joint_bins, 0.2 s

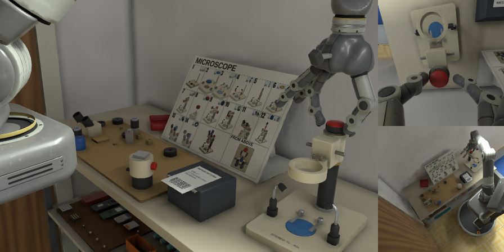R joints 36 38 4 79 -23 75 -129, 590 -356 224, 0 0 -100, 24 97 0, 47, tips 0 -36 176, 30 125 157, 0 34 178, -30 124 157. Torso joints 731. Base. Camera -163 -633 473, 70 63 -34, 67 -74 1

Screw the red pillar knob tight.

128 128 128 128 128 128 129 62 128 132 128 128 128 128 128 124 128 128 128 128 128 128 128 128
